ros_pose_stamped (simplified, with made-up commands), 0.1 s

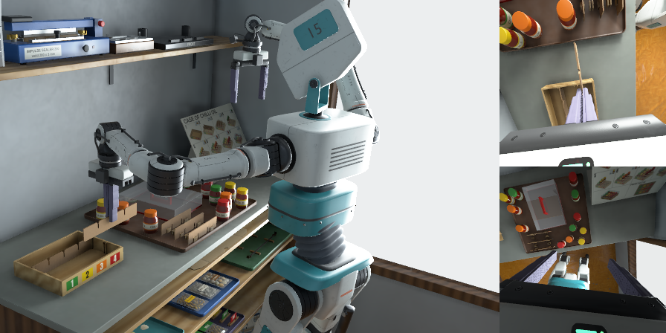R 436 -63 1278, 0 0 -100, 0 -100 0, 128. L 370 528 986, 0 -1 -100, -95 -30 0, 2. Base. Camera -920 1262 1679, 67 -67 -33, -69 -72 8
right_pose: {position: {x: 0.4357, y: -0.0633, z: 1.2779}, orientation: {x: -1.000, y: 0.000, z: 0.000, w: 0.000}}
right_gripper: {position: 0.1280}
left_pose: {position: {x: 0.3697, y: 0.5278, z: 0.9863}, orientation: {x: 0.808, y: -0.590, z: 0.004, w: 0.003}}
left_gripper: {position: 0.0023}
base: {forward: 0.0000, left: 0.0000, turn_left: 0.000}

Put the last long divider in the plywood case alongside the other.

right_pose: {position: {x: 0.4359, y: -0.0634, z: 1.2779}, orientation: {x: -1.000, y: 0.000, z: 0.000, w: 0.000}}
left_pose: {position: {x: 0.3652, y: 0.5797, z: 0.9864}, orientation: {x: 0.808, y: -0.589, z: 0.002, w: -0.001}}
left_gripper: {position: 0.0003}
